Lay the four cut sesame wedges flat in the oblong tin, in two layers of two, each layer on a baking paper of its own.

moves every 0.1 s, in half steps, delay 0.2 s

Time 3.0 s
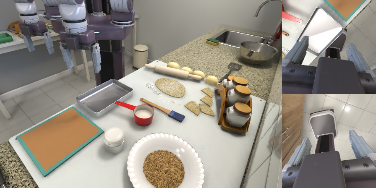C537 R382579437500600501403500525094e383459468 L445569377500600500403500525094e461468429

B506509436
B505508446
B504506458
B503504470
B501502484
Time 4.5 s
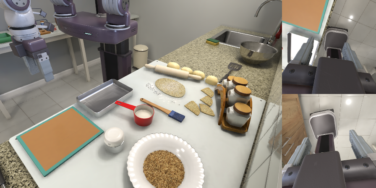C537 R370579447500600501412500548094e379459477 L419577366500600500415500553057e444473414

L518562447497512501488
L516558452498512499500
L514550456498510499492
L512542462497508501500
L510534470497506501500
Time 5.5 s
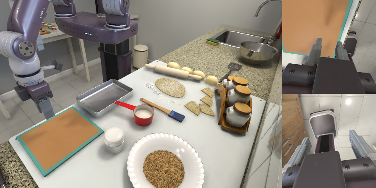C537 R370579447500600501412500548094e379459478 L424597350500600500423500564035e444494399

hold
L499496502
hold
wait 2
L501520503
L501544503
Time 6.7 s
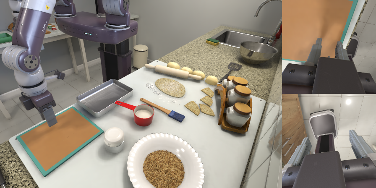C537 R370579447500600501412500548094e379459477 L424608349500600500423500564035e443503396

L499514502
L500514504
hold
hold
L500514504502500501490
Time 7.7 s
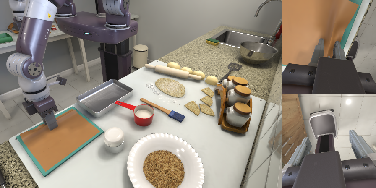C537 R370579447500600501412500548094e379459477 L423611349499600499423500564015e443505395

L502514505500500500493
hold
hold
hold
hold
hold
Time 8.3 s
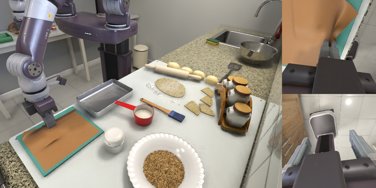C537 R370579447500600501412500548094e379459477 L423611349499600499423500564005e443505395

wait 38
L502502505
L503478503
L502442501500500500495
L501406503
L500398504
L500404504
L501430503
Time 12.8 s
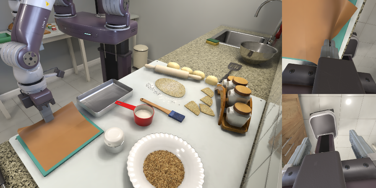C537 R370579447500600501412500548094e379459478 L424598349499600499423500564002e444493399

L500466500
hold
hold
hold
hold
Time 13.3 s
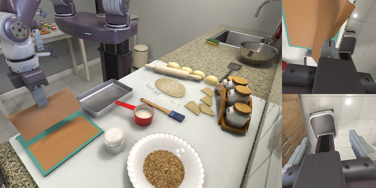C537 R370579447500600501412500548094e379459477 L424586349499600500423500564002e445488402

hold
L522496524
L547496548
L564496564
L572496571
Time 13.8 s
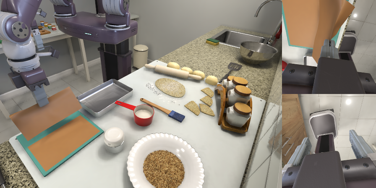C537 R370579447500600501412500548094e379459477 L427586352499600499423500564002e448483404

L575496575
L574496576
L576496577
L577496575
L577498575503502499500
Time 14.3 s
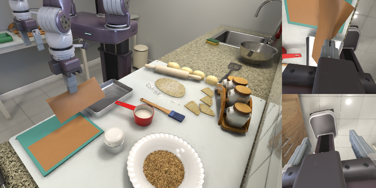C537 R370579447500600501412500548094e379459477 L446585371499600499423500564002e459471413

L573504574
L560528564
L542556550
L512572538
L484572528
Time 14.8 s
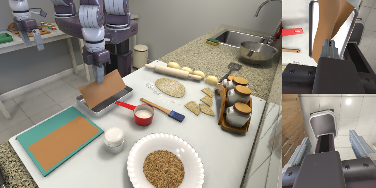C537 R370579447500600501412500548094e379459477 L464590389499600500423499564002e468470415

L473564523
L476556522
L482546518
Re501500498 L488534514e488534497
L494516508e496518505
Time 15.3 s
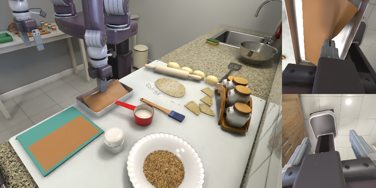C537 R370579447500600501412500548094e379459477 L461608396500600500423500564002e462483406

L498502504499500502532
L499498502
Re498500499 Le499500497
hold
hold
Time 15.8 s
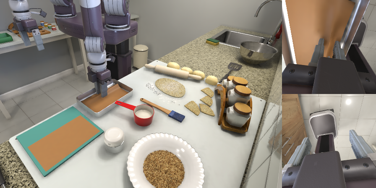C537 R370579447500600501412500548094e379459477 L459611397499600500423500564034e462485408

hold
hold
L503472503500494500500
L504446502500486500503
L506434500500476500500
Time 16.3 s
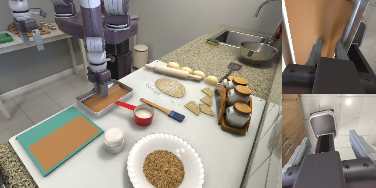C537 R370579447500600501412500548094e379459477 L460611397499600500423499564034e462483408

L513434499500468500500
L529438499501462498500
L542448498501462498500
L556464495500462500500
L564480492500462500503
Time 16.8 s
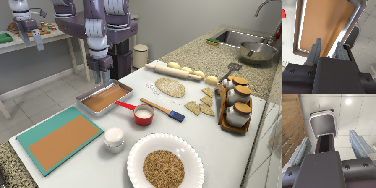C537 R370579447500600501412500548094e379459477 L464594396499600500409500542037e467468414

L568492492501462498500
L570498492501464498504
L570500492501464498500
L568502492501462498504
L570502492499462497500
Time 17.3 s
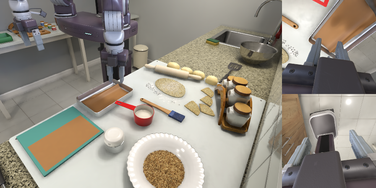C537 R370579447500600501412500548094e379459477 L481591394499600500400499509041e480467415

L571502491498462499500
L570502492498462499500
L570502492501462498503
L570500492501462498500
L570502492501462498500
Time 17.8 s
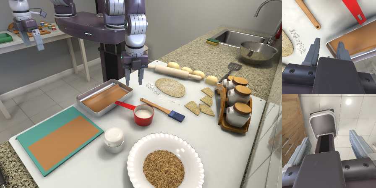C537 R370579447500600501412500548094e379459477 L500592391499600499404499474045e493470415

L570502492499462497500
L570502492499464497500
L568502492499464497500
L568502492501462498503
L570502492501462498500
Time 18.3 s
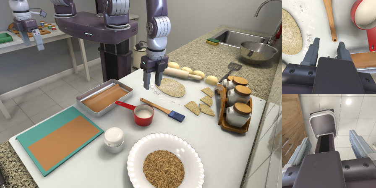C537 R371579447500600501412500548094e379459477 L519593388500600499418499443045e503474416

L568500492499464497500
L568500492499464497500
L568502494500464500503
L568502494500462500500
L568502494499462497500
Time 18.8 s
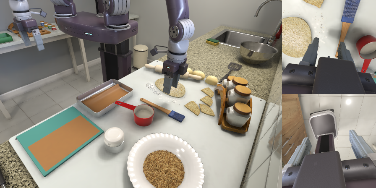C537 R371579447500600501412500548094e379459477 L538594386500600500443500418051e513480416

L561502493499466497500
L554500494501470498500
L531498498501482498500
L511498500
hold
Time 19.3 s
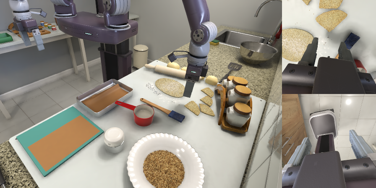C537 R371579447500600501412500548094e379459477 L554594383500600500471500404051e521486417

L497498501498502499500
hold
hold
L494526504500502500495
L489554506500502500491
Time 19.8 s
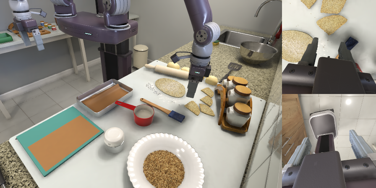C537 R370579447500600501412500548094e379459477 L555594383501600500471500404051e521486417

L489564506500504500500
L490560504
L492554503
L496542505
L498520504
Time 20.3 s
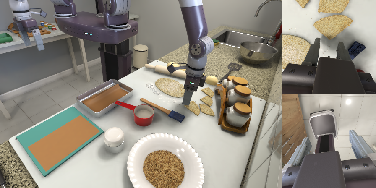C537 R371579447500600501412500548094e379459477 L552609384500600500469500405042e524496413

L499504502
hold
L499496502500502500464
hold
L499498502
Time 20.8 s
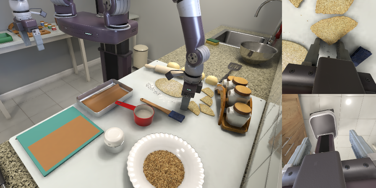C537 R370579447500600501412500548094e379459477 L552613384500600500469500405042e524498412

hold
L499494502
L502478501
L506458500
L509438499
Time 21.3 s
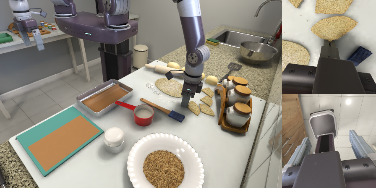C537 R371579447500600501412500548094e379459477 L552612384500600500468500405003e524497413

L507424499
L502414501
L497408503
L494410504
L494424504
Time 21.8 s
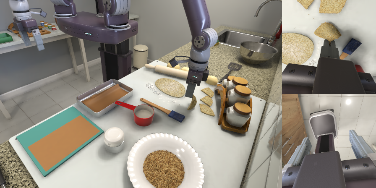C537 R371579447500600501412500548094e379459477 L554594384501600500468500405002e519484418

L497454503
hold
hold
L499498502
hold
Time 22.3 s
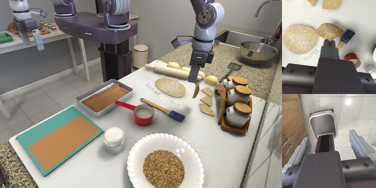C537 R370579447500600501412500548094e379459477 L553581384500600500468500405002e516478421

hold
hold
L465498507498504499500
L430498512498508499500
L408496518500512500500
